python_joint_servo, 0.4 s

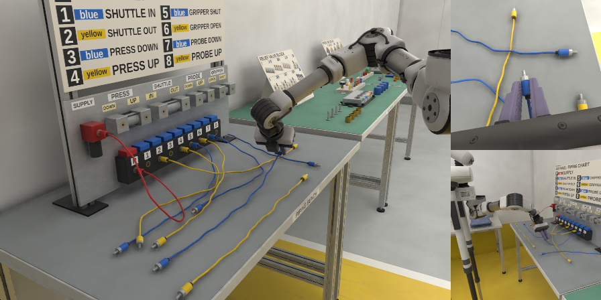R joints 57 106 -112 116 -114 98 140, 702 -189 74, 11 -70 -71, -99 -16 0, 14. Torso joints 681. Base. Camera 231 880 488, 50 -80 -33, -85 -53 -3
arm.servo_j([0.995, 1.855, -1.955, 2.019, -1.994, 1.702, 2.446])
arm.gripper.move(0.014)
torso.move(0.681)
base.move(0.000, 0.000, 0.000)

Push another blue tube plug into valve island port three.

arm.servo_j([0.996, 1.911, -1.917, 2.028, -2.076, 1.555, 2.207])
arm.gripper.move(0.000)
